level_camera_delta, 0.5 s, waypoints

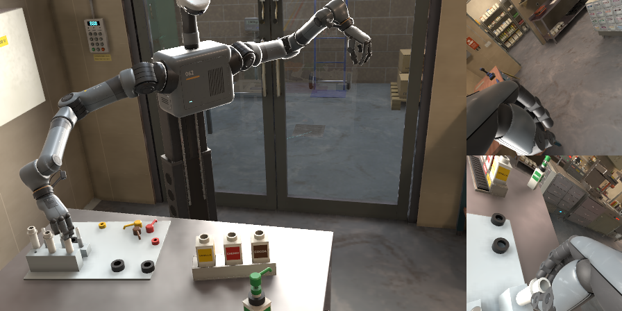R -619 881 1324, 1 100 1, 65 0 -76, 19, tips 17 28 124, 25 63 124, 6 64 124, -13 40 65. L 464 527 1893, 0 100 0, -87 0 49, 5, tips 17 -36 124, 24 -57 125, 6 -57 125, -13 -40 67. Base. Camera 1906, -3 43 90, 100 7 0

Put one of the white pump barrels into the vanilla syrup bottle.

R501442499500500500484t501509498i500496499m500494498r500500494 L500500500500500500501t500500500i500500500m500500500r500500500 B500500500
